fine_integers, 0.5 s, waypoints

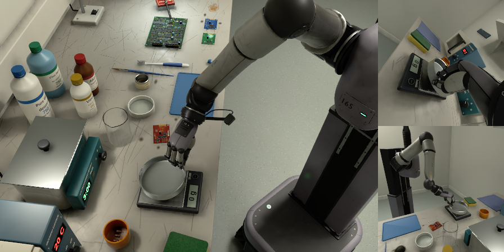R 497 -210 921, 23 9 -97, 91 33 25, 0, tips 17 36 103, 19 46 105, 4 43 104, -10 42 101. Camera 784 201 1671, -39 -51 -77, -79 61 0
49657,-20995,92103,17160,24429,3060,0,1741,3577,10329,1949,4594,10512,360,4256,10437,-1034,4197,10147

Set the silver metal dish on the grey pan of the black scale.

49866,-20752,89849,17149,24423,3071,31,828,5775,9228,1606,2998,9714,412,3674,10068,-928,3699,9857
